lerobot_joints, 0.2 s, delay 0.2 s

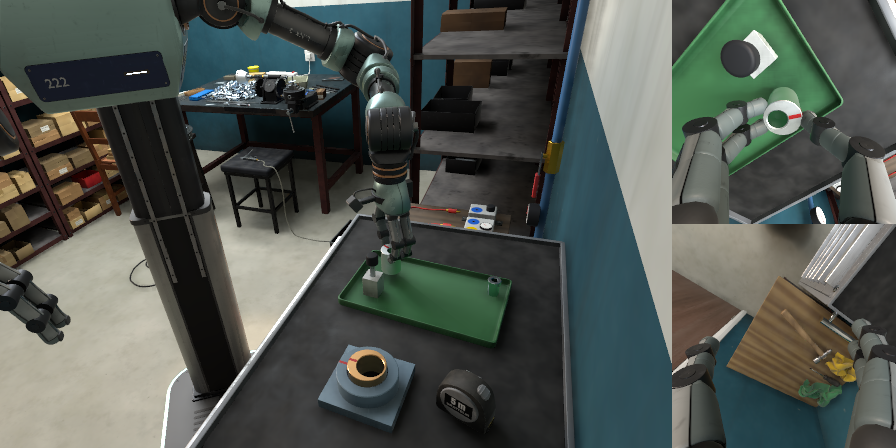R joints 61 -20 53 -10 -115 -77, 642 -53 260, 0 0 -100, 0 100 0, 126, tips 0 -75 146, 12 74 147, -12 74 147. L joints -14 62 107 59 -84 22, 373 467 69, 0 0 -100, -99 -13 0, 30, tips 0 24 145, 12 -24 146, -12 -22 146. Torso joints 920. Base. Camera 1017 240 538, -84 16 -51, 23 97 -8
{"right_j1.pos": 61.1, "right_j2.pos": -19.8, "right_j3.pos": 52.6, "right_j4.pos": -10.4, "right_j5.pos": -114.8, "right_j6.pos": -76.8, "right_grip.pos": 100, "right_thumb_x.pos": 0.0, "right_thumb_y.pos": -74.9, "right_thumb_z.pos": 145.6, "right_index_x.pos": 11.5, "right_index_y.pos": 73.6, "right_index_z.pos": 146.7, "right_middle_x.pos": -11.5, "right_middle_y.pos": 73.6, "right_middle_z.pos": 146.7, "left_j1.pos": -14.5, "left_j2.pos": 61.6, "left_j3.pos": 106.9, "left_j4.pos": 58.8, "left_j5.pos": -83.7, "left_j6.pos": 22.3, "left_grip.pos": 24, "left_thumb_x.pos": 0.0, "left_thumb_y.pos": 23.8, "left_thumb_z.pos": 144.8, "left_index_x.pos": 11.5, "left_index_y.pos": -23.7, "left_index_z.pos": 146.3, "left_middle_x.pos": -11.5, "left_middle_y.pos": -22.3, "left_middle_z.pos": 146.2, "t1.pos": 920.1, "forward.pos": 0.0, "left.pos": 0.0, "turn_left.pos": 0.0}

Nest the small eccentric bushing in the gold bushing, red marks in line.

{"right_j1.pos": 61.1, "right_j2.pos": -19.7, "right_j3.pos": 52.7, "right_j4.pos": -10.3, "right_j5.pos": -114.8, "right_j6.pos": -76.8, "right_grip.pos": 100, "right_thumb_x.pos": 0.0, "right_thumb_y.pos": -74.9, "right_thumb_z.pos": 145.6, "right_index_x.pos": 11.5, "right_index_y.pos": 73.6, "right_index_z.pos": 146.8, "right_middle_x.pos": -11.5, "right_middle_y.pos": 73.6, "right_middle_z.pos": 146.8, "left_j1.pos": -19.0, "left_j2.pos": 83.3, "left_j3.pos": 112.8, "left_j4.pos": 76.1, "left_j5.pos": -75.1, "left_j6.pos": 35.1, "left_grip.pos": 11, "left_thumb_x.pos": 0.0, "left_thumb_y.pos": 3.1, "left_thumb_z.pos": 136.8, "left_index_x.pos": 11.5, "left_index_y.pos": -7.2, "left_index_z.pos": 140.3, "left_middle_x.pos": -11.5, "left_middle_y.pos": -5.8, "left_middle_z.pos": 140.2, "t1.pos": 920.0, "forward.pos": 0.0, "left.pos": -0.1, "turn_left.pos": 0.0}
